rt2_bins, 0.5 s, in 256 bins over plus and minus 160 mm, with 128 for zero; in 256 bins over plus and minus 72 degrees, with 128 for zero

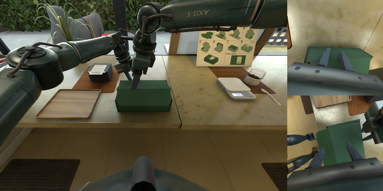R 478 35 1090, 9 27 -96, 100 1 9, 66. L 625 47 989, -2 -34 -94, -2 -94 34, 31. Base. Head 0 42. Camera 113 0 1336, 74 0 -67, 0 -100 0

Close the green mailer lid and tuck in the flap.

0 115 127 103 128 114 129 66 128 128 128 128 128 128 184 128 128 128 128 128
